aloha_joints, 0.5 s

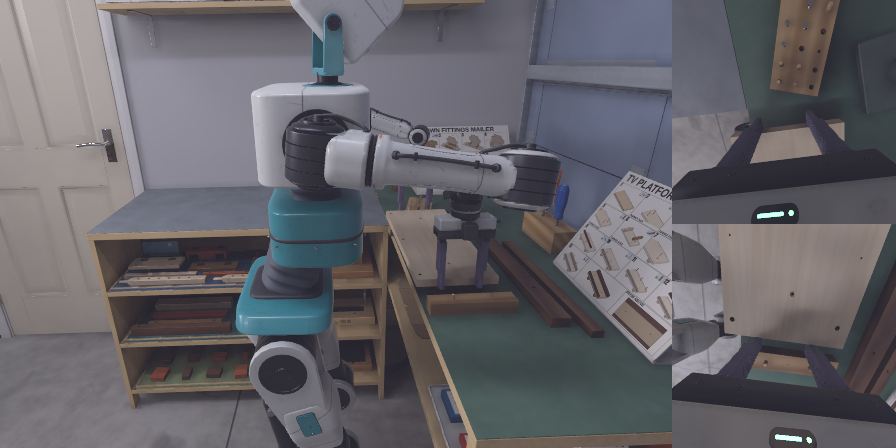R joints 84 10 -103 99 -98 80 -1, 373 3 47, 0 -6 -100, 100 3 0, 80. L joints 90 88 -107 106 82 -75 -68, 357 487 58, -1 5 -100, 100 3 -1, 81. Torso joints 388. Base. Camera 71 -866 542, 1 93 -36, 100 -2 -2
[1.568, 1.529, -1.876, 1.859, 1.431, -1.301, -1.183, 0.63, 1.464, 0.174, -1.796, 1.729, -1.714, 1.402, -0.017, 0.62, 0.388, 0.000, 0.000, 0.000]

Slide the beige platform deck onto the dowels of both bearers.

[1.574, 1.438, -1.825, 1.983, 1.467, -1.344, -0.988, 0.63, 1.518, 0.365, -1.748, 1.878, -1.679, 1.396, -0.070, 0.62, 0.389, 0.000, 0.000, -0.001]
